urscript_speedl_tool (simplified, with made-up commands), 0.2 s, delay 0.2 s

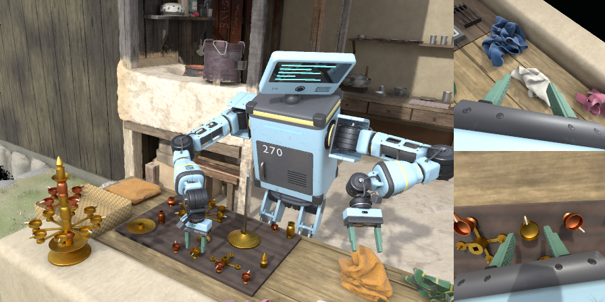R -81 838 1208, 0 100 0, -92 0 38, 54. L 464 657 976, 0 68 -73, -100 0 0, 68. Base. Camera 900, 2 34 94, 100 -5 0

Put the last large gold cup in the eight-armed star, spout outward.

right: speedl(in_tool([0.000, 0.002, 0.026, 0.00, 0.00, 0.00]), a=5)
right: rq_move(131)
left: speedl(in_tool([0.000, 0.000, 0.000, 0.00, 0.00, 0.00]), a=5)
left: rq_move(97)
set_base([0.000, 0.000, 0.00])
